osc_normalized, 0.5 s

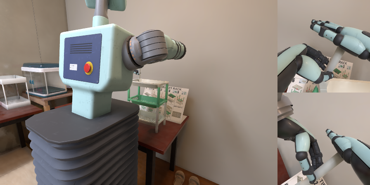R 575 149 1012, 41 25 -87, 74 46 48, 25, tips 47 87 63, 23 121 81, 4 129 85. L 561 137 994, 16 -92 -35, -98 -17 0, 12, tips 12 -23 105, 20 -48 105, 4 -47 105. Base. Camera -375 -476 1109, 81 53 -24, 55 -83 2

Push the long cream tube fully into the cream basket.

[-0.012, -0.004, -0.002, 0.000, 0.000, 0.000, 0.37, 0.000, 0.000, 0.000, 0.000, 0.000, 0.000, 0.000, 0.000, 0.000, 0.010, 0.003, -0.005, 0.000, 0.000, 0.000, 0.99, 0.000, 0.000, 0.000, 0.000, 0.000, 0.000, 0.000, 0.000, 0.000, 0.000, 0.000, 0.000]
